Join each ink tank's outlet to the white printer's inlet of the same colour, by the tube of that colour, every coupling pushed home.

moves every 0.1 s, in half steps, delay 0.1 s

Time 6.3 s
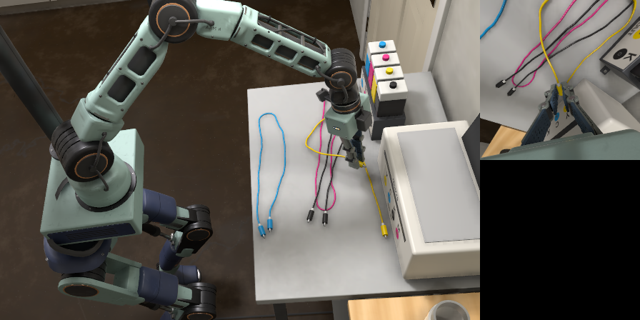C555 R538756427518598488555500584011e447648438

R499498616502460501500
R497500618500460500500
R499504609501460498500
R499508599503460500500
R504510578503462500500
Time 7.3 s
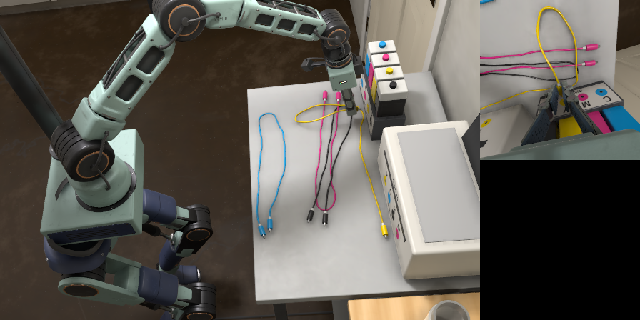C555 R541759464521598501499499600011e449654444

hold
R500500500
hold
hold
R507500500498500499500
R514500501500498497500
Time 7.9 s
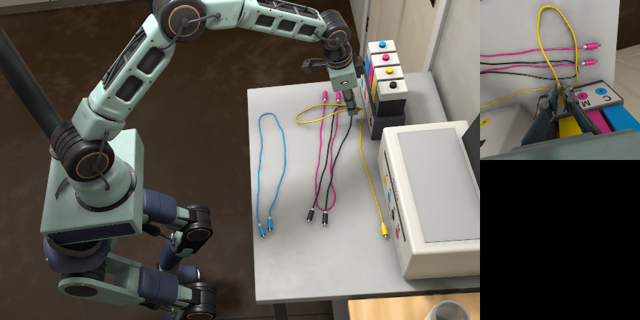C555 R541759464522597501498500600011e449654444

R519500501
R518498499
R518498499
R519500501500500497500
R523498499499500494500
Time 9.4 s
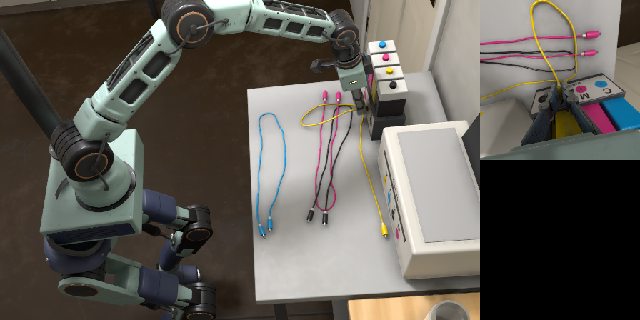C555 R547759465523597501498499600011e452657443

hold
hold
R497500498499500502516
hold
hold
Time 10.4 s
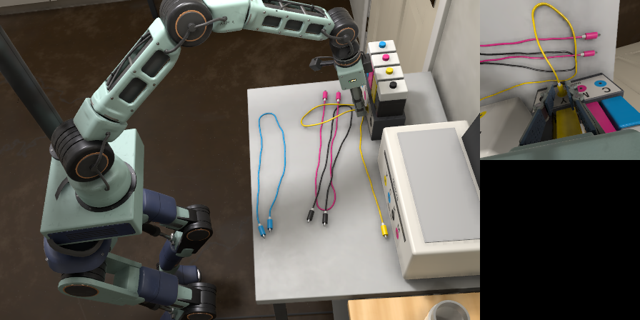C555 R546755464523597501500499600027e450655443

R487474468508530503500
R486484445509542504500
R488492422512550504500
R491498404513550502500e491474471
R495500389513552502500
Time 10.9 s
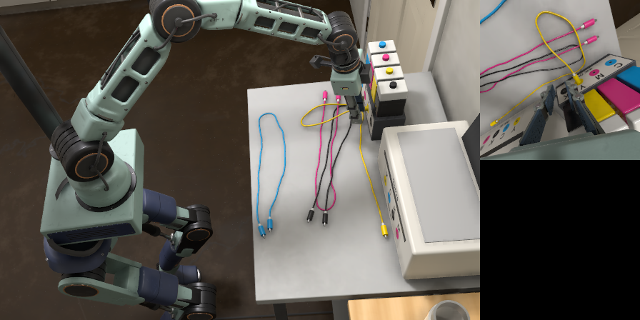C555 R542751448521598502537490592027e447648438

R497500386513552500500
R497500383513552500500
R497500386511550498500
R497500386512550497500
R497500386512550494500
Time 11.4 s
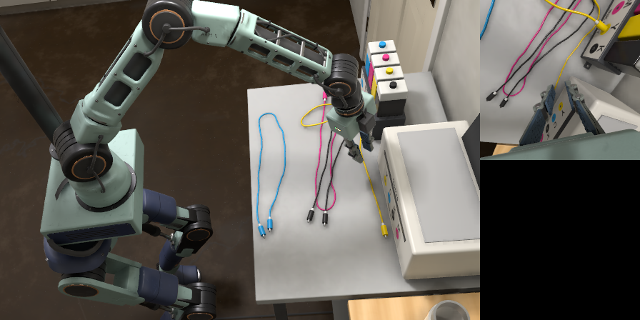C555 R541751417524597503575479562027e447643426

R497500386510550493500
R497504386509550494500
R501506391510550493500
R506506405509548492500
R510508426506542492500
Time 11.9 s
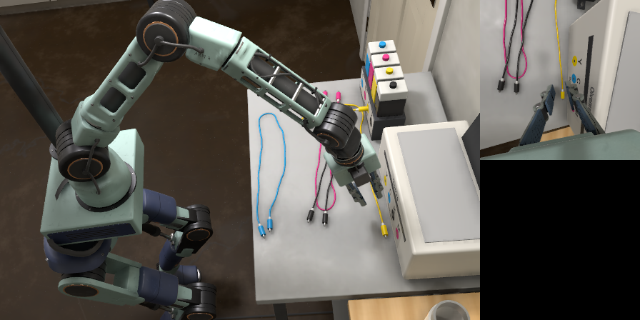C555 R541752388532595500593469520027e449641416

R514506451503532492500
R514506471501522496500
R510502487
hold
hold
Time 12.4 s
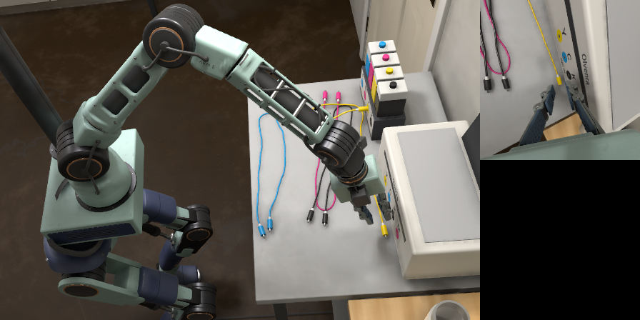C555 R544753380535594495594465503027e451644416

hold
hold
R507526500500500497493
R513552500e524526501
R514560501
R512548501
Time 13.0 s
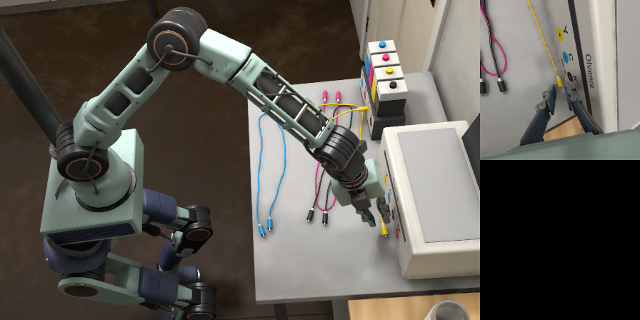C555 R545761380536593495593464503020e455648416

R508534499500500497500
R506524499
R503514500
R502508501499500502500
R497504500500500507500
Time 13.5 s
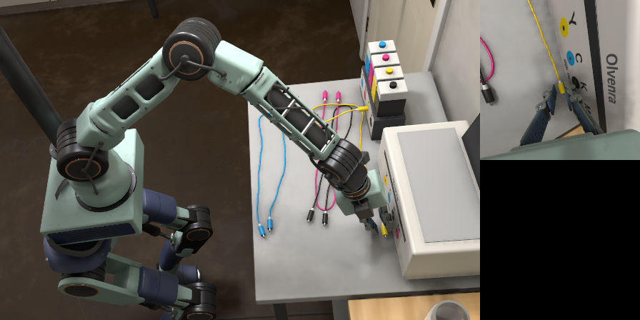C555 R547768380536593495593464503020e458651415

R492502501498500513500
R486502502495500521500
R482506501493502527500
R482510501493502527500
R483514500493502522500
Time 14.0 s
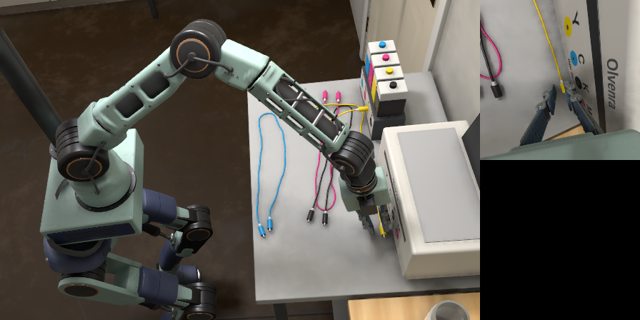C555 R545767380522597491598479504020e461657421

R488516499496500515500
hold
hold
hold
hold
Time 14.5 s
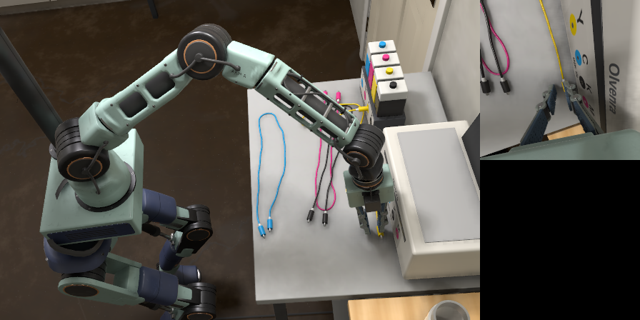C555 R543767380515598489599485504020e462659421

R496498499498496503500
R497482500497492500500
R512472501497488498500
R523476502496488495500
R519490501
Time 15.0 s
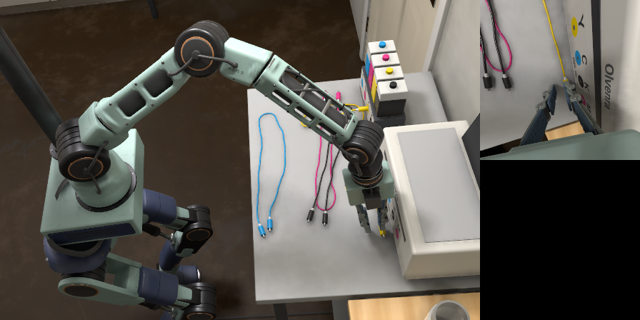C555 R545763380517598488598485510020e461657421

hold
R500498497500498500500
hold
R500500500
hold
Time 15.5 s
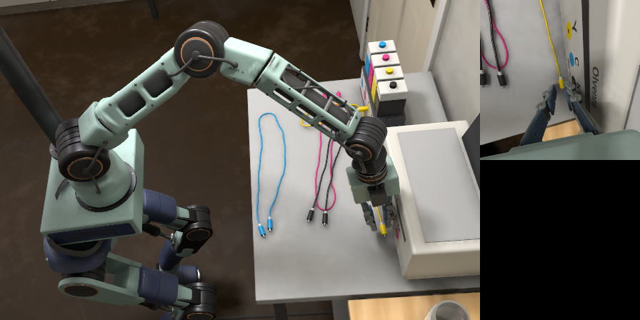C555 R546762380518598488598484513020e461657421

R500502500503502500496
R503506500508506496500
R506510499515512494500
R507516500515512494500
R507520500511508496500
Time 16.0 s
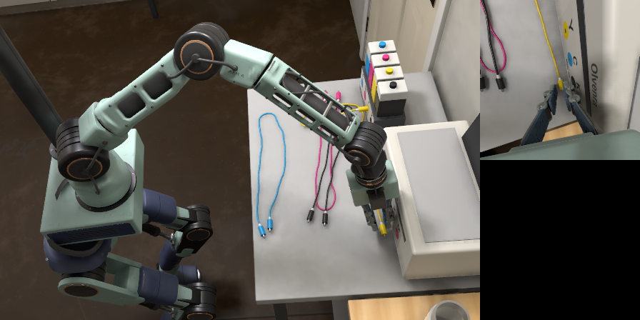C555 R547764380520598494598480506016e461657417

R504522501
R503518500
R502512501
R502506501
R500504500500500503500
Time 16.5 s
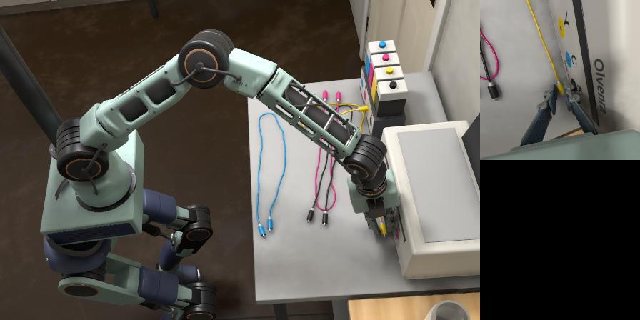C555 R548768380521598497598479503016e463659416

R497502500498500506500
R491502498497500510500
R487502500496500512500
R487502500496500512500
R487500500496500512500
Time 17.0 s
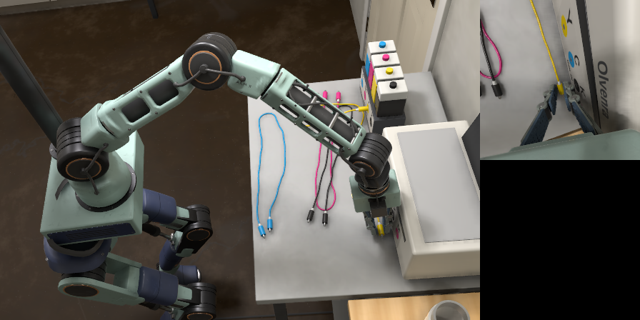C555 R546769380514599495599486503016e464662417

R491500498497502508500
hold
hold
hold
R500500500500500500483
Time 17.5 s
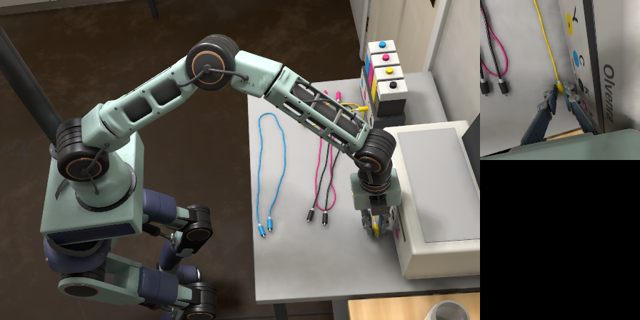C555 R545769380509599493600491503016e465663418

hold
hold
hold
hold
hold
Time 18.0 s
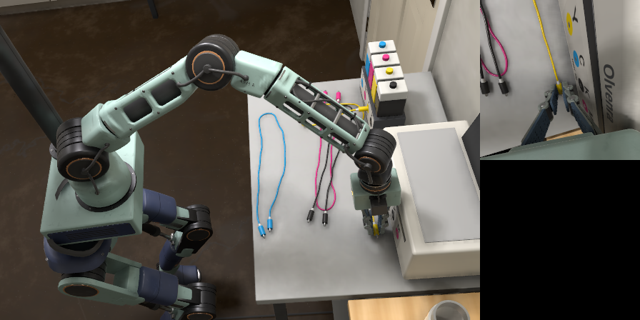C555 R545769380509599493600491503012e465663418

R500498500500498500500
R499486502500492500500
R496468502500484500500
R492450507500468503500
R489442512500454503500
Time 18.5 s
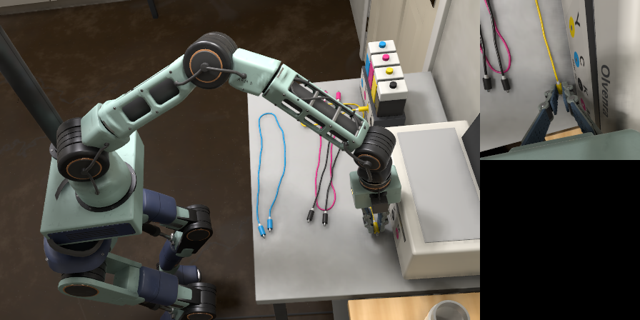C555 R544764381510599494599491512011e463659417

R486446522500446503500
R486456532499444504500
R492472541498444503500
R498486546498444503500e490490510
R499496549498442503500
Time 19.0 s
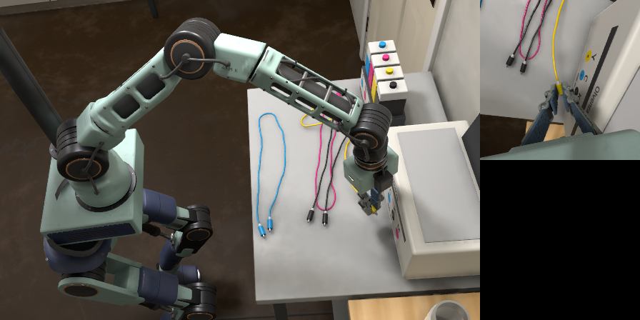C555 R541753389510600498580494559011e457651417

R497500548498442503500
R497500548499444502500
R498502546499444502500
R501510543497444500500
R504518538497442500500
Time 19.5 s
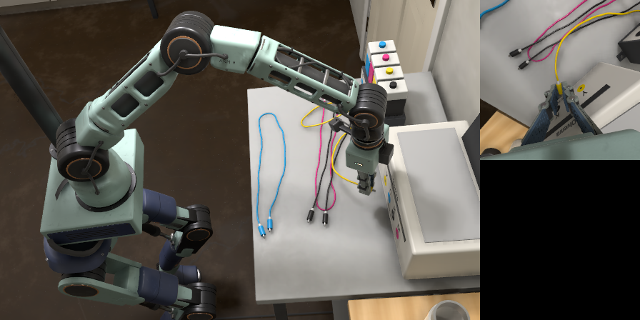C555 R541753401508600500539497592011e456650418

R507526530497446500500
R511526518497452500500
R512520507500468500500
R512510501501484498500
R507504500
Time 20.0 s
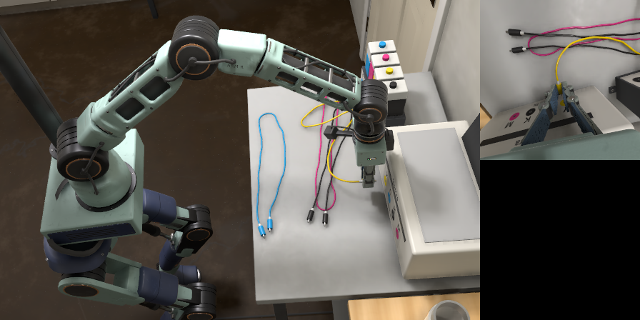C555 R544758407507600501499499600011e459653416

hold
hold
hold
R508498499498500499500
R517498498498500496500
R520498500
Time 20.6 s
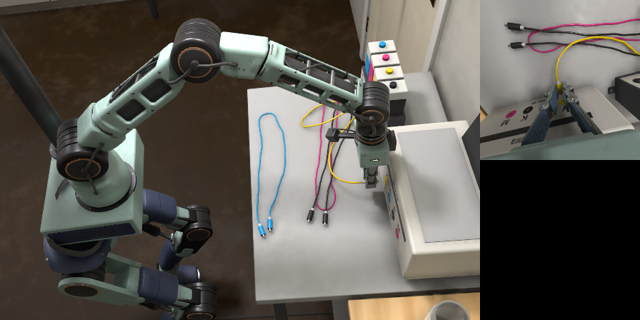C555 R545759407508600500497500600011e460654416

R520498500
R520500500501500498500
R519500501
R524496501500500493500
R524494501500500490500
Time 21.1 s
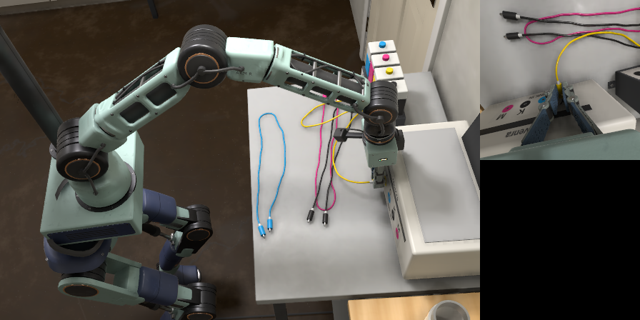C555 R550759407509600501497500600011e462658416

R523494499
R524494501500502490500
hold
hold
R510496500501500496500
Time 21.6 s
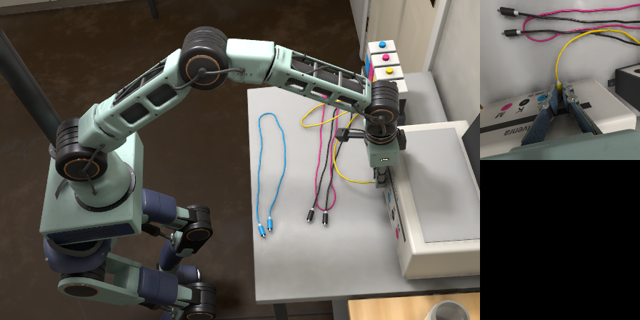C555 R550759407510600501498500600011e462658416

R500500500500500500500
R497500500
hold
hold
R498500499500500500518
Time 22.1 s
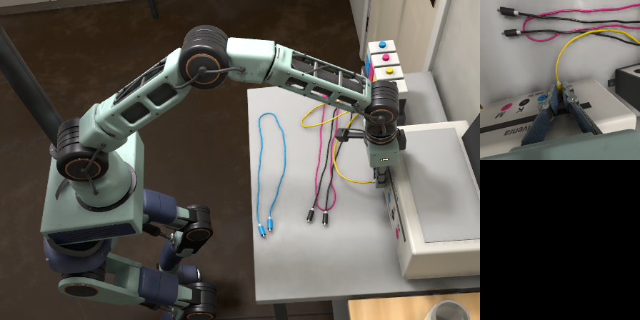C555 R550759407510599501498500600011e462657416

hold
hold
hold
hold
hold
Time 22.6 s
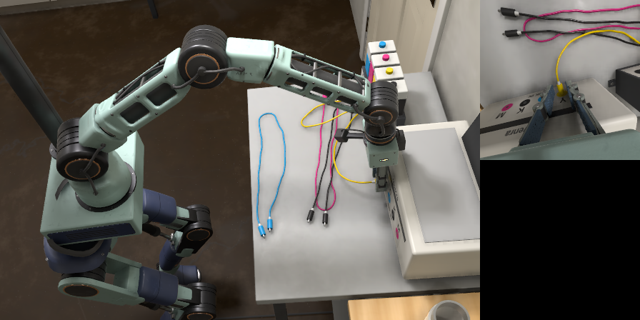C555 R550759407510599501498500600029e462657416

R499496502
R497482500500502500500
R496468499500508500500
R487466498500520500500
R476474495500534500500
R468484489500546500500
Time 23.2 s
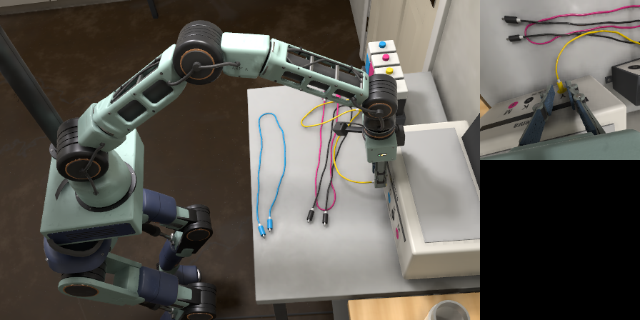C555 R548753407510599500508500600029e458652417

R462492484500554500500
R460498480497558500500e476480529
R460500480497556500500e479484529
R461502479500556500500e479486525
R461500476500556500500e482488521
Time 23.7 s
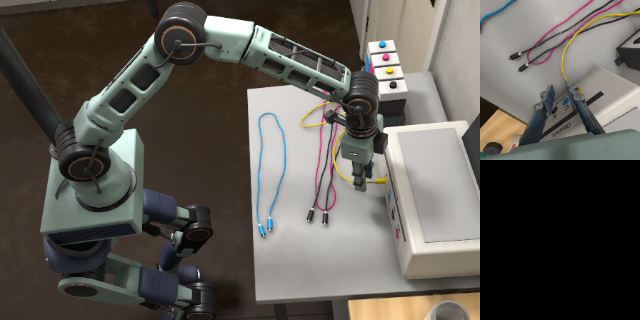C555 R538751402510599494556500583029e451646424

R461500479499558502500e485490521
R463500480497556500500
R462500477497556500500
R462500477497556500500
R462504477499556502500
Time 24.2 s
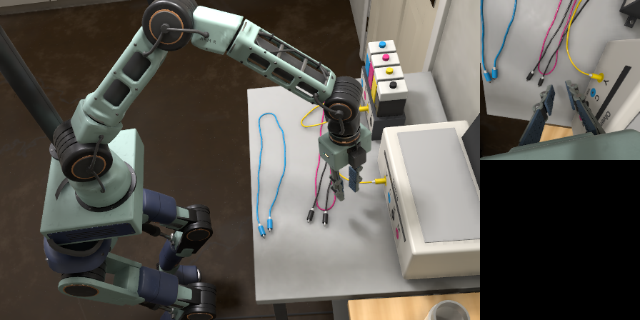C555 R527751396505599489590500543029e447644429

R462510477499558502500
R467512481499554502500
R474512485499550502500
R483510490499536502500
R490508493499522502500
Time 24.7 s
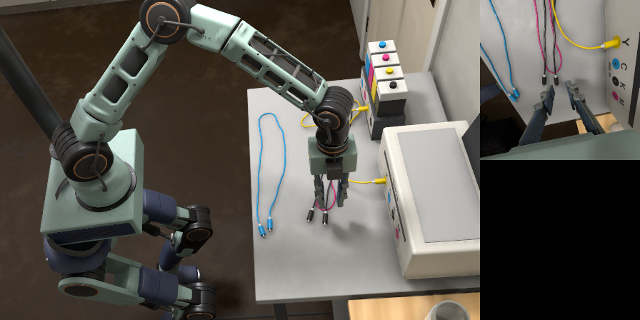C555 R518754391499599487600501494029e447645432

R497506498500510500500
hold
R500500500
hold
hold
R500524500497502500500
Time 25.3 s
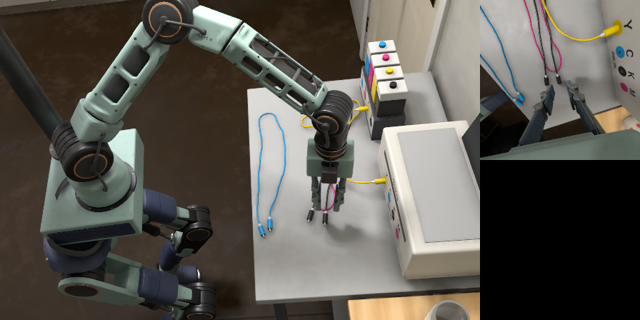C555 R517755390498599487599501488029e448646432

R500548500497504500500
R502560501498504499500
R500552500
R498538499
R500524500
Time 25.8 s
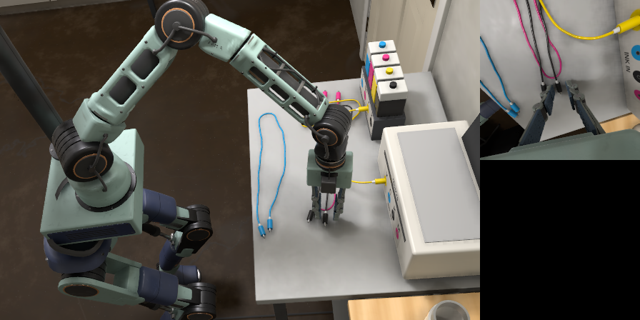C555 R517767390498599486599500485029e452652434

R500510500
hold
hold
R500504500
hold
R500506500
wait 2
R500506500500500500490
R500506500500500500490
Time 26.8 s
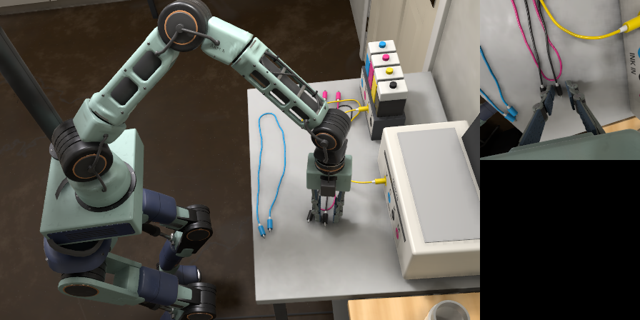C555 R518769390498599486599500485029e453652433

R502506501500500500490
R502504501498500499480
hold
hold
hold
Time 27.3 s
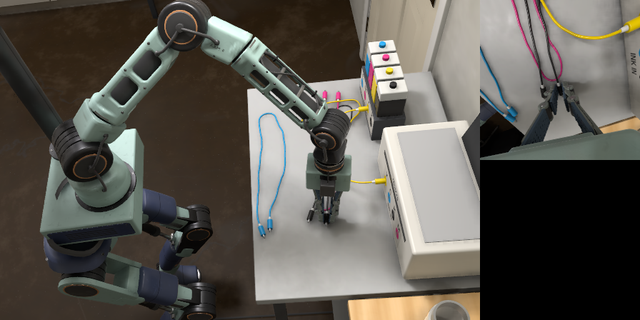C555 R517769390498599485599499485012e453652434

hold
hold
hold
R503494500500496500500
R503480500500490500500
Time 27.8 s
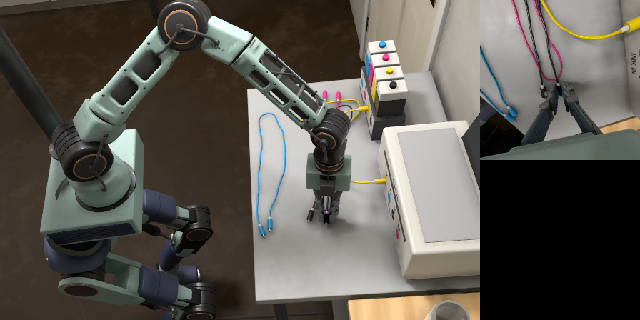C555 R517769390498599485599500485011e453652434

R503460500500478500500
R506444499500462500500
R512442497500450500500e475468484
R520450493500446500500e484476478
R529464491500444500500
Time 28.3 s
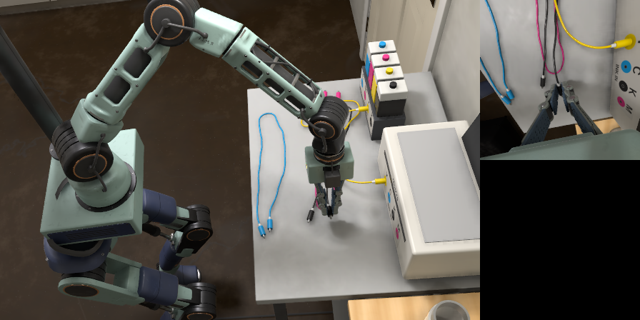C555 R520757390503599486598499517011e447644430

R534480491500444500500
R536492489500444500500
R537496490500444500500
R537498490500444500500
R537502490501444498500
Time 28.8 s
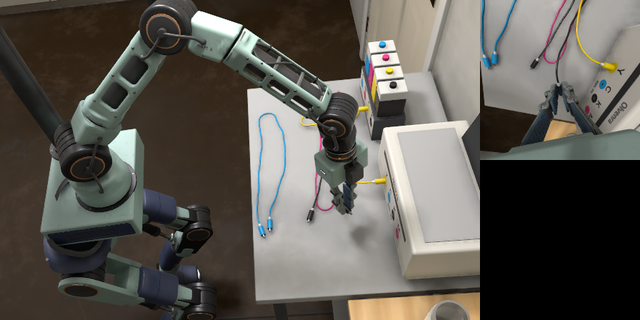C555 R529753387509599489577500564011e449643421

R537500490501444498500
R536500489500444497500
R534506491500444497500
R534516491500444500500
R532524491500446500500
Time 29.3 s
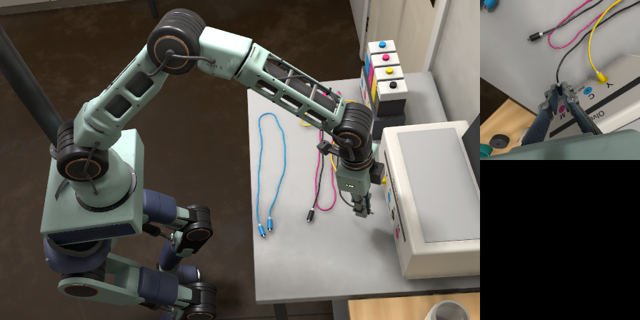C555 R539754385514599495534500594011e454647410

R528530493501448498500
R521524498501460498500
R517514500500476500500
R512506501500490500500
R506502499
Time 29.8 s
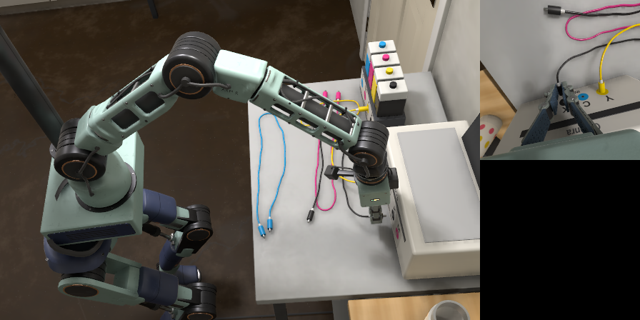C555 R545760383514599500499500600011e459652404

hold
hold
hold
R503496500500500497500
R506494499499498494500
R510494500
